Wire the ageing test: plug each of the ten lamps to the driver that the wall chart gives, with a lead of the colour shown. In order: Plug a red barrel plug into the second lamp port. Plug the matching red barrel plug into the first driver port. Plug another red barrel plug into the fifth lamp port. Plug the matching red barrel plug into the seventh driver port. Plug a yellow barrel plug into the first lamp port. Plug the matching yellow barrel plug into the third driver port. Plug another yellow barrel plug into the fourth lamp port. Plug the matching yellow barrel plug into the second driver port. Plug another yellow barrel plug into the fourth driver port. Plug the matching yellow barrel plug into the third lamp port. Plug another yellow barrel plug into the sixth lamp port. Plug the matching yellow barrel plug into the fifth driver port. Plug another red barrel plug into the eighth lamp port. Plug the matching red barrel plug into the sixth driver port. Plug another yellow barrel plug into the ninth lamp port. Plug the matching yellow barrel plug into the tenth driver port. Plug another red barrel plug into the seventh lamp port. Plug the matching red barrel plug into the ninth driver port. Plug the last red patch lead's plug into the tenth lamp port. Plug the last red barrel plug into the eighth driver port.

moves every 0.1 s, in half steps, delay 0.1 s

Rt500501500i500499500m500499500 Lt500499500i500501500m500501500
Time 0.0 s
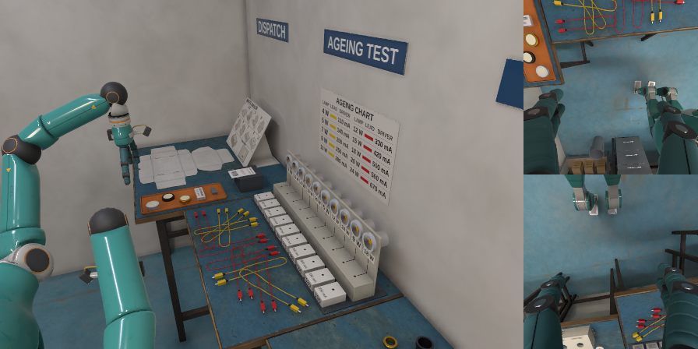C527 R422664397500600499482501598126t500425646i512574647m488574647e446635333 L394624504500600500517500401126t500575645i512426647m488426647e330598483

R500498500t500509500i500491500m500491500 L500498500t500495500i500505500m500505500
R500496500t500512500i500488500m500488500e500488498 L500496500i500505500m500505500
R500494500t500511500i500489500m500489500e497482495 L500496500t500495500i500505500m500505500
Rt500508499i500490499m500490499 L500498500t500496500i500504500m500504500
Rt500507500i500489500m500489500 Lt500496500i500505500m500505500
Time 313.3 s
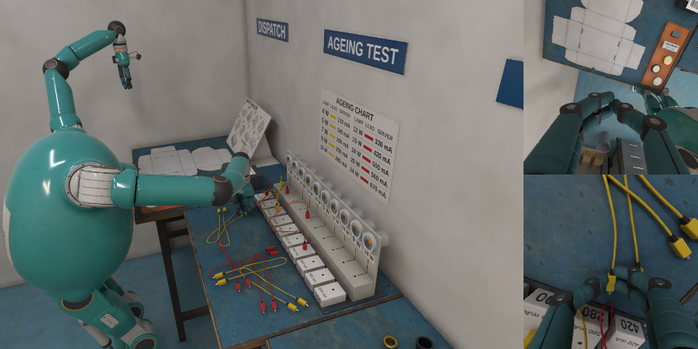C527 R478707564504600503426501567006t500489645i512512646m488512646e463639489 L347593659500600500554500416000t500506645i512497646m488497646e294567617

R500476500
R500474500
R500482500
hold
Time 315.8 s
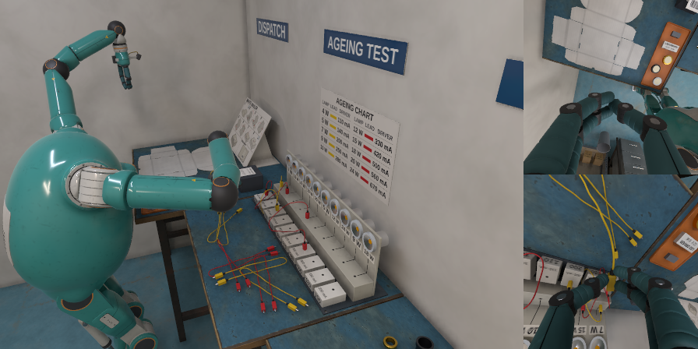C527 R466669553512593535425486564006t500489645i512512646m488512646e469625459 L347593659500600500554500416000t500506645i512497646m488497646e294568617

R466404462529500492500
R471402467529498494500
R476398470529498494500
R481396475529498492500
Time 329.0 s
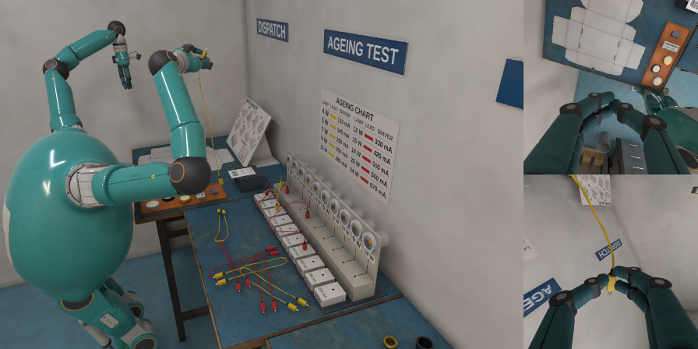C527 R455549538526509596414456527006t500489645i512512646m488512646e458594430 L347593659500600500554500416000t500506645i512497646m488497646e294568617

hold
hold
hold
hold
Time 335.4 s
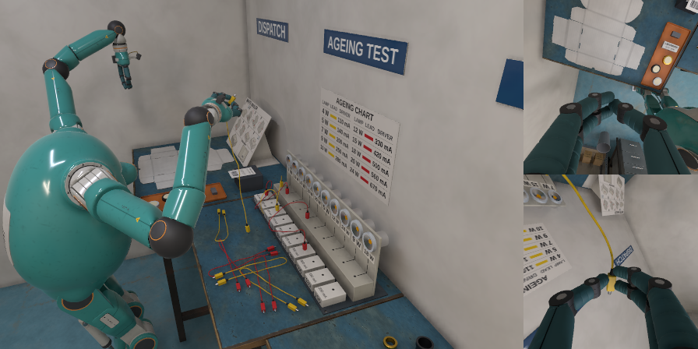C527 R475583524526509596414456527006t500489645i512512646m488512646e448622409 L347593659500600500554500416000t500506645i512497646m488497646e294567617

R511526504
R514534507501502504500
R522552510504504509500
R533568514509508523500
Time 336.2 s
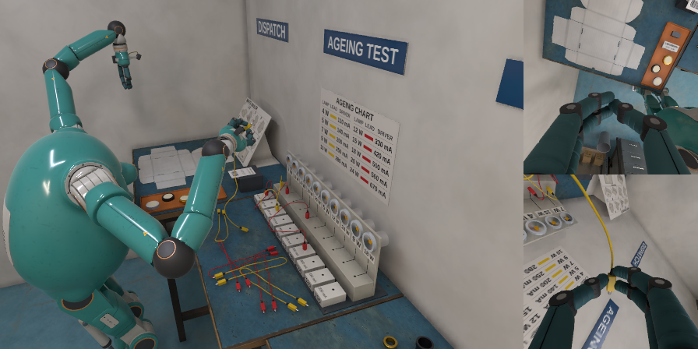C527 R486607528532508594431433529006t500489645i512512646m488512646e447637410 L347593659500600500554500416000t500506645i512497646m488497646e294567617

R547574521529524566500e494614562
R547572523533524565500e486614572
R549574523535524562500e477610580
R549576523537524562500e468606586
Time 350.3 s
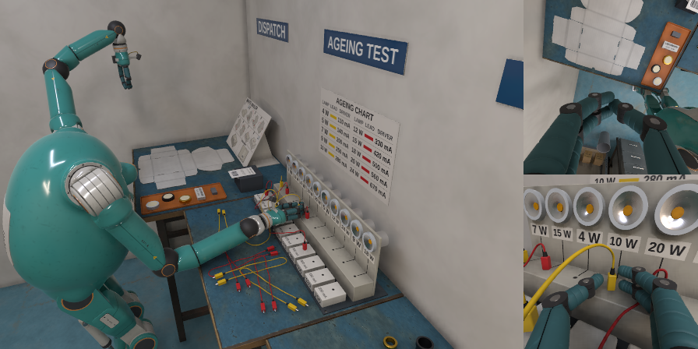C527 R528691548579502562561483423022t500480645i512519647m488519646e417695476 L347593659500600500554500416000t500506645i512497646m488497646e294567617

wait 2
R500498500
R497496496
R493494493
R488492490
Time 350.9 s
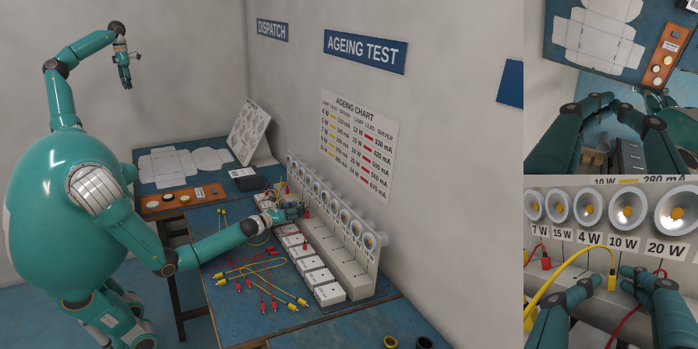C527 R528691548579502562561483423024t500479645i512520647m488520646e417695476 L347593659500600500554500416000t500506645i512497646m488497646e294567617

R486488491
R484484489498500498500
R476474482493500497500
R467464476483498495500
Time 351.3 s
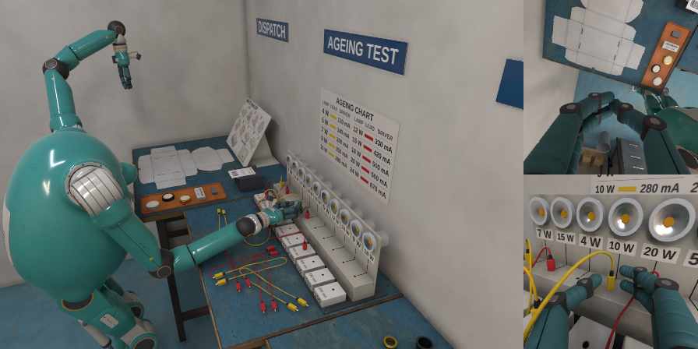C527 R525688546579502562561482423024t500479645i512520647m488520646e413696476 L347593659500600500554500416000t500506645i512497646m488497646e294567617

R462458475465496491500
R465460476450494483500
R472464481437492480500
R475470487429488480500
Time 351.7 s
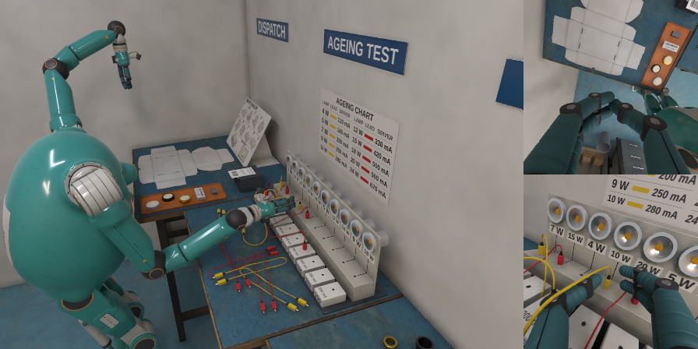C527 R517680541577511562561460431024t500479645i512520647m488520646e407698476 L347593659500600500554500416000t500506645i512497646m488497646e294567617

R475468489426484478500
R473472489426480478500
R472474491427474480500e566478452
R470476492429470481500e572470451
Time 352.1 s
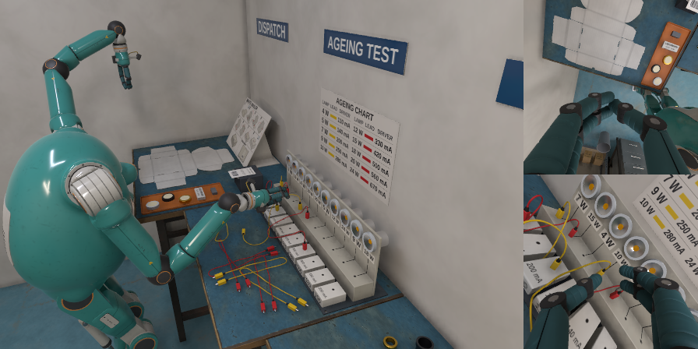C527 R512674538574531560556422471024t500479645i512520647m488520646e416696468 L347593659500600500554500416000t500506645i512497646m488497646e294567617

R468478492431468481500
R466482493433464483500
R464486495434460485500
R464490495436458484500
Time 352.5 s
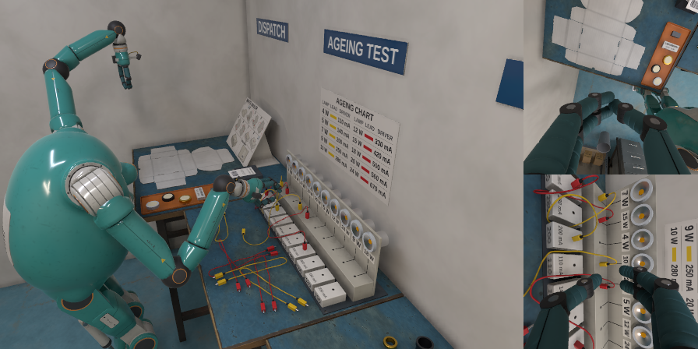C527 R505670535566551555543414527024t500479645i512520647m488520646e432688457 L347593659500600500554500416000t500506645i512497646m488497646e294567617

R464494495438454486500
R463500497438450488500
R465504497441448489500
R465508499443446491500
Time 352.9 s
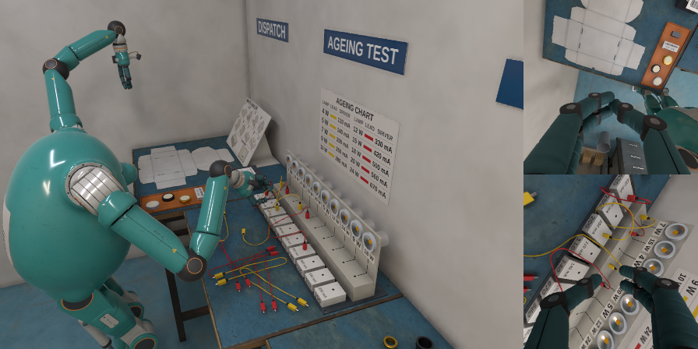C527 R497669534557566549520431570024t500479645i512520647m488520646e446676451 L347593659500600500554500416000t500506645i512497646m488497646e294567617

R465512499447444492500
R467516498450440494500
R469518500450438496500e527458505
R471520500453436497500e524464509
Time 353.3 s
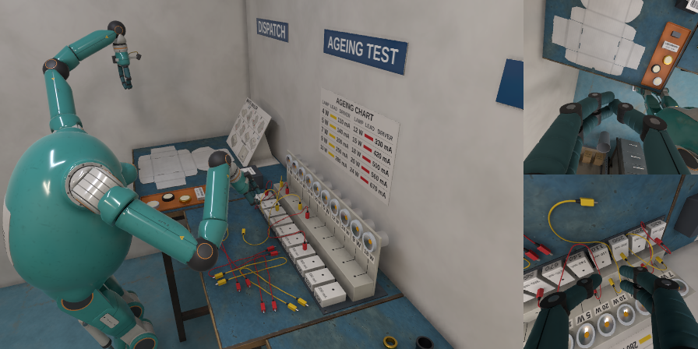C527 R489672533543582538476470592024t500479645i512520647m488520646e454664448 L347593659500600500554500416000t500506645i512497646m488497646e294567617

R472524502457434498500e529450500
R474528501460432502500e530444498
R478526502464430503500
R480530502467430507500
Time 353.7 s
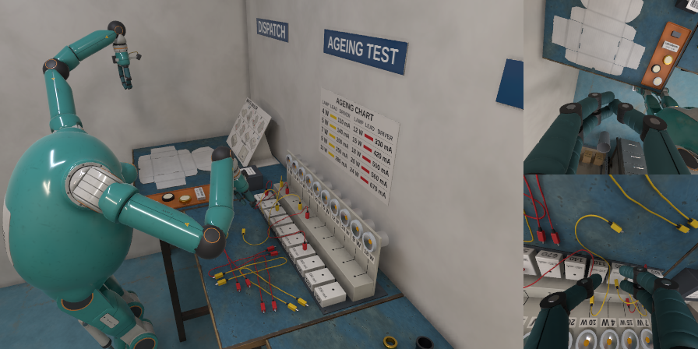C527 R482677532528592526433499575024t500479645i512520647m488520646e460654449 L347593659500600500554500416000t500506645i512497646m488497646e294567617

R482532502469428508500
R484534501471428510500
R488538502476430511500
R490538502480436510500
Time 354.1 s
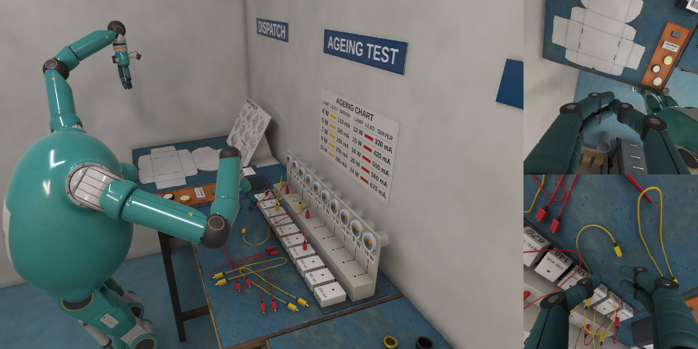C527 R478684532513598516407507536024t500479645i512520647m488520646e463649453 L347593659500600500554500416000t500506645i512497646m488497646e294567617

R492536502485450509500
R494530501491466508500
R496524501495482505500
R500514500
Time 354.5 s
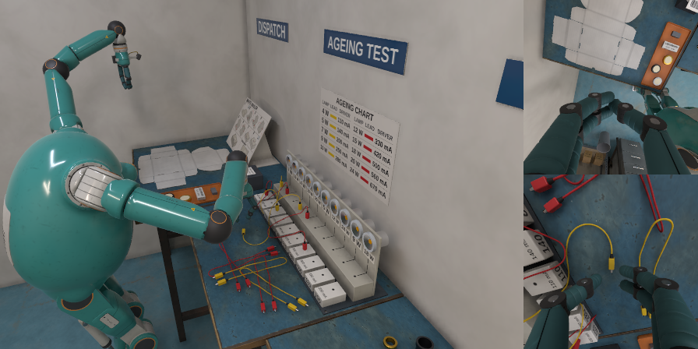C527 R476692532500600505400501491024t500479645i512520647m488520646e464649457 L347593659500600500554500416000t500506645i512497646m488497646e294568617

hold
hold
R500500500
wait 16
R500512500500498500500
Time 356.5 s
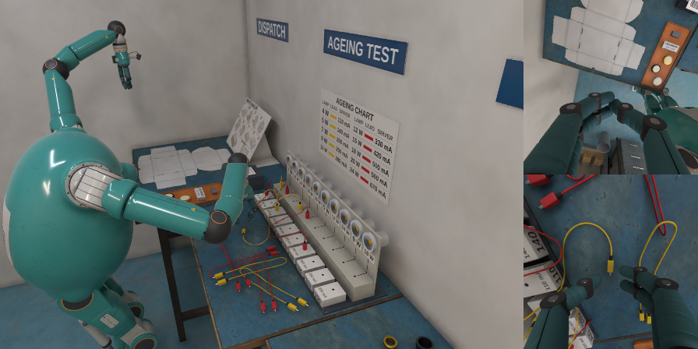C527 R476694532499600504401500489024t500479645i512520647m488520646e463649457 L347593659500600500554500416000t500506645i512497646m488497646e294568617

R500524498500496500500
R500538498500496500500
R500544498500494500500
R500542500
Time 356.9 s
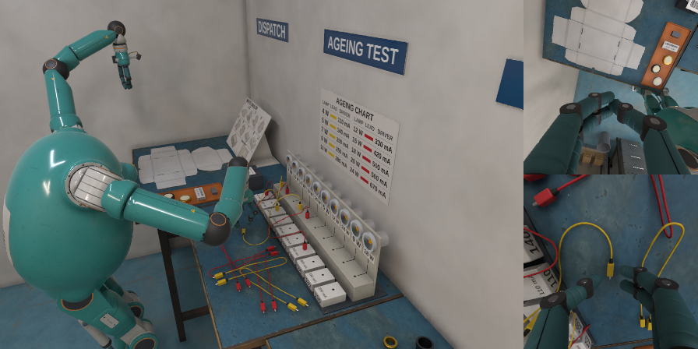C527 R476699532499600504401500487024t500479645i512520647m488520646e463651457 L347593659500600500554500416000t500506645i512497646m488497646e294568617

R500534500
R500524500
R500518500
R500512500
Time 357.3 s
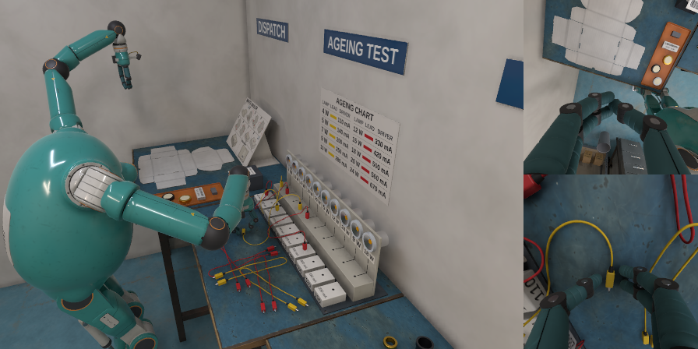C527 R476706532499600504401500485024t500479645i512520647m488520646e461654456 L347593659500600500554500416000t500506645i512497646m488497646e294568617

R500510500
hold
hold
Ri500501501
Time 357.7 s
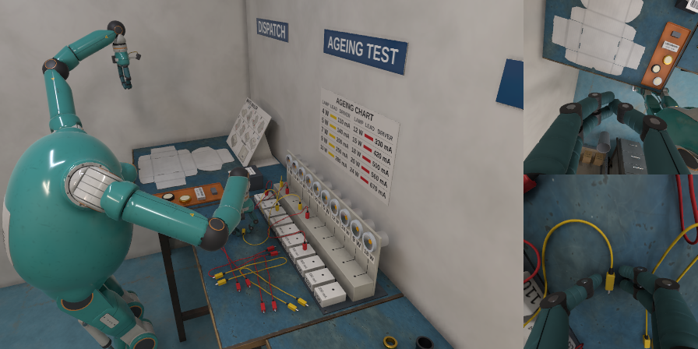C527 R476708532499600504401500485024t500479645i512520646m488520646e461655457 L347593659500600500554500416000t500506645i512497646m488497646e294567617

hold
hold
hold
Ri500501502
Rt500499501
hold
R502508500502500500500
Ri500502502
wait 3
R500506498t500506499i500495500m500493500
R502504498m500490500
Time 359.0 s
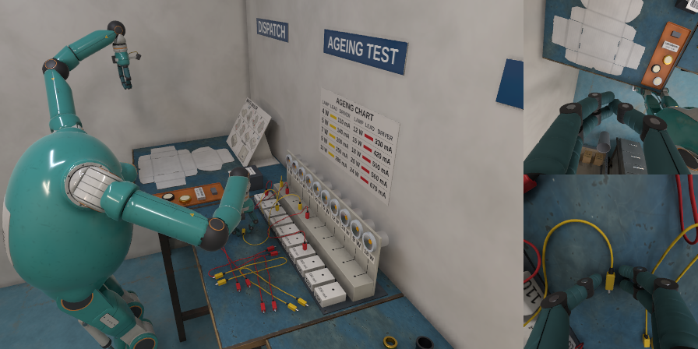C527 R476707532499600504401500484024t500479646i512519647m488520646e461655456 L347593659500600500554500416000t500506645i512497646m488497646e294568617

Ri500495500m500494500
R504506499t500505500i500495500m500495500
R504508499i500495500m500497500
Rt500504500
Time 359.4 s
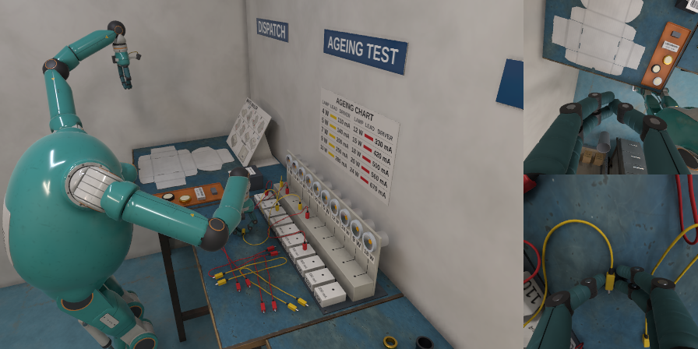C527 R476707532499600504401500485012t500485645i512516646m488513646e461655456 L347593659500600500554500416000t500506645i512497646m488497646e294568617

Rt500499500i500495500m500500501
R502506498t500502499i500499500m500498499
R502502498t500507497i500497498m500494497
R502498498t500512495i500494498m500490496
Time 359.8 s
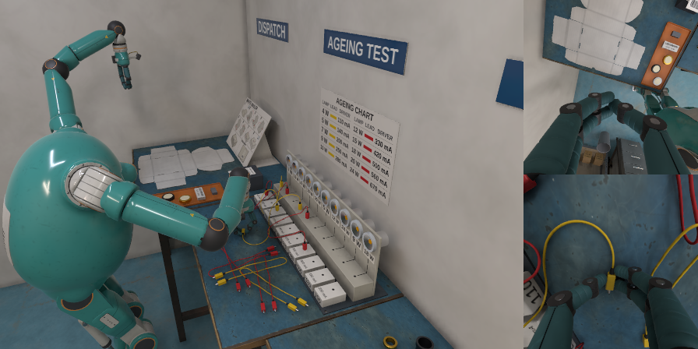C527 R476707532499600504401500485009t500486645i512513646m488512647e461655456 L347593659500600500554500416000t500506645i512497646m488497646e294568617

R502490500
R500482500i500494498
R498480502t500510496i500493497
R499482506502496498500
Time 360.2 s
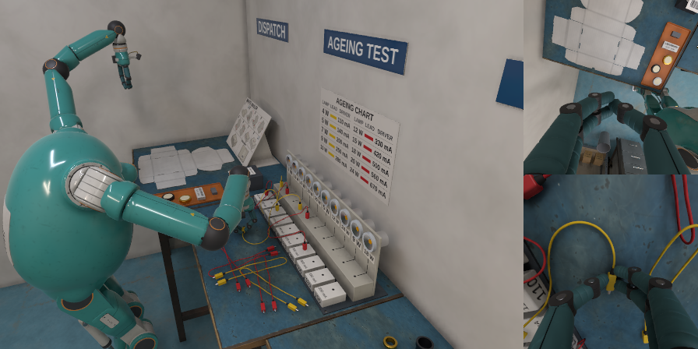C527 R476705532499600504401500485006t500489644i512512646m488511647e461654456 L347593659500600500554500416000t500506645i512497646m488497646e294568617

R498472513506488489500
R500460518510482478500
R501448526513472465500
R505444534513462455500
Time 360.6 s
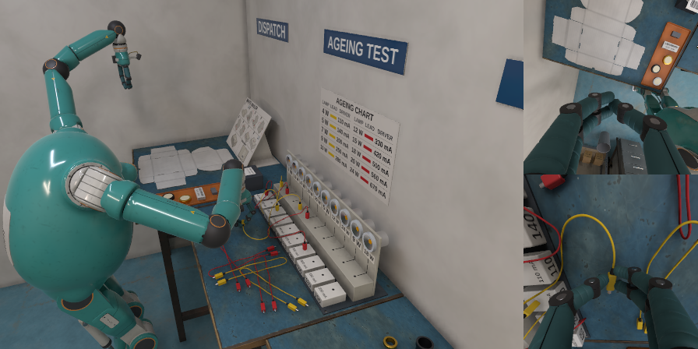C527 R476698535510599510404513475006t500489644i512512646m488512647e462651456 L347593659500600500554500416000t500506645i512497646m488497646e294568617

R508448539508458447500
R513454542501456445500
R515460544493454444500
R519466543489456443500
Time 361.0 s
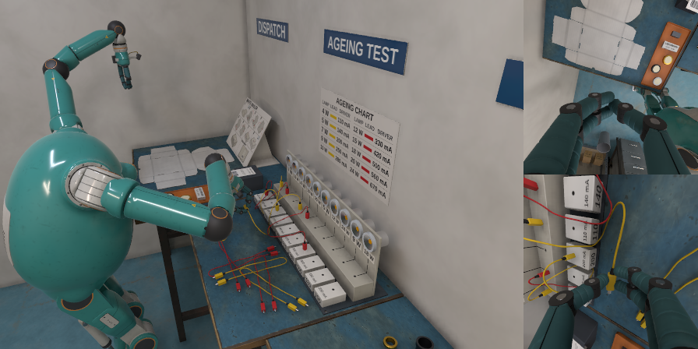C527 R479687544542588523429547448006t500489644i512512646m488512647e464646456 L347593659500600500554500416000t500506645i512497646m488497646e294567617

R521472543485456444500
R523478542479456445500
R525484542477458445500
R527490542475458446500
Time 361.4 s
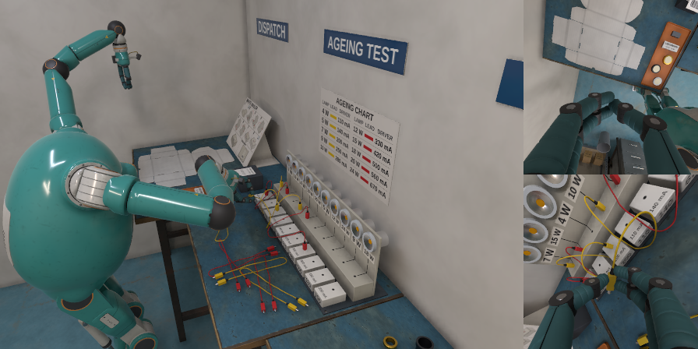C527 R484681552563571530468559426006t500489644i512512646m488512647e466641462 L347593659500600500554500416000t500506645i512497646m488497646e294567617

R529494541475458444500
R528498539473458444500
R528506537473460444500
R529510535475462444500
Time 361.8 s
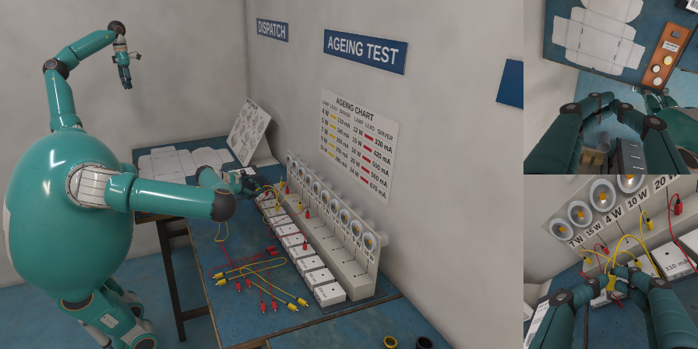C527 R491679563578546543523543413006t500489644i512512646m488512647e467638467 L347593659500600500554500416000t500506645i512497646m488497646e294567617

R529518533475462444500
R529522531476464442500
R525530526478468443500
R522538520482472449500
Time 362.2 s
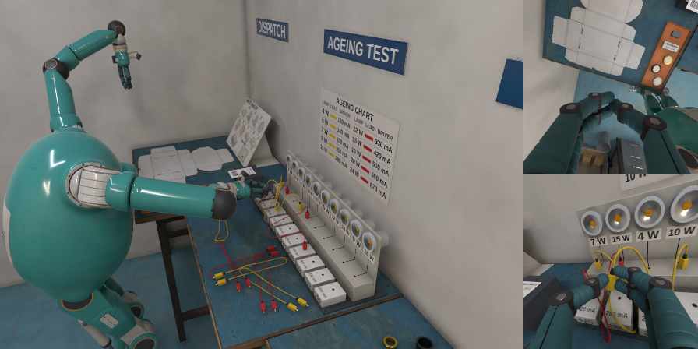C527 R497682569579524557555514418006t500489644i512512646m488512647e467638469 L347593659500600500554500416000t500506645i512497646m488497646e294567617

R519536515486478460500
R515532511493486473500
R507522507497492484500
R504516501
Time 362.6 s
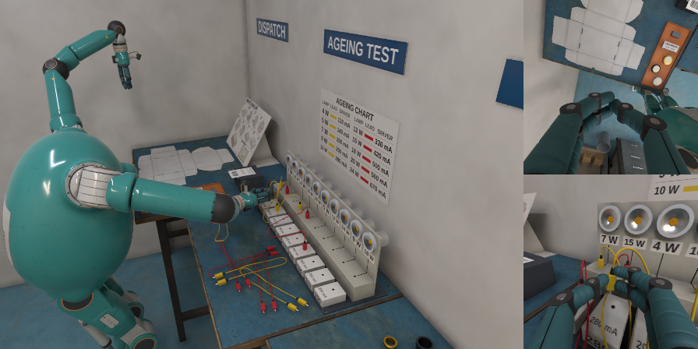C527 R501689573573506568568485429006t500489644i512512646m488512647e465643472 L347593659500600500554500416000t500506645i512497646m488497646e294568617

hold
R500502500
hold
hold
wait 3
